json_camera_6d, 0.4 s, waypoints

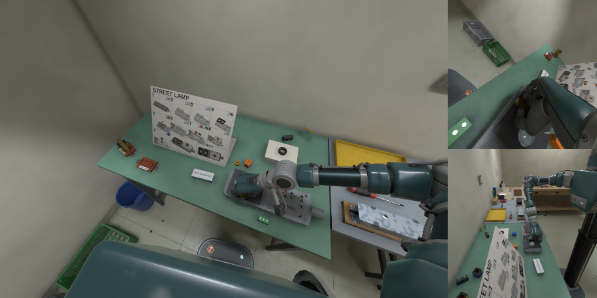R 81 189 618, -1 55 84, -99 -9 4, 10, tips 17 29 107, 18 64 109, 6 45 69, -10 42 62, -21 41 56. Base. Camera 1510, 0 -57 -82
{"arm": {"position": [0.081, 0.189, 0.618], "rotation": [-0.100, 0.832, -0.545, -0.995, -0.090, 0.044], "gripper": 0.010, "thumb": [0.017, 0.029, 0.107], "index": [0.018, 0.064, 0.109], "middle": [0.006, 0.045, 0.069], "ring": [-0.010, 0.042, 0.062], "little": [-0.021, 0.041, 0.056]}, "base": [0.000, 0.000, 0.000]}

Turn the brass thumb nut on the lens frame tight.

{"arm": {"position": [0.080, 0.190, 0.617], "rotation": [-0.100, 0.832, -0.545, -0.995, -0.090, 0.045], "gripper": 0.013, "thumb": [0.006, 0.028, 0.107], "index": [0.027, 0.066, 0.108], "middle": [0.006, 0.045, 0.068], "ring": [-0.010, 0.042, 0.061], "little": [-0.021, 0.041, 0.056]}, "base": [0.000, 0.000, 0.000]}
